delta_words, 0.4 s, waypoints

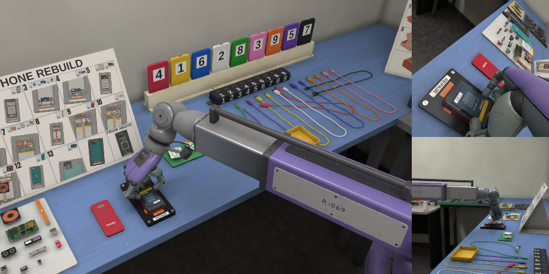R -126 825 770, 11 99 7, -82 13 -55, 17, tips 17 21 107, 18 73 105, 7 33 71, -8 28 65, -17 31 57. Base. Camera 851, 2 63 78, 100 -3 0

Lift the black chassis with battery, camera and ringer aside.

R up 6 near 1 close 15t501517493i501485494m500500501r500500499l500500501 B500500500
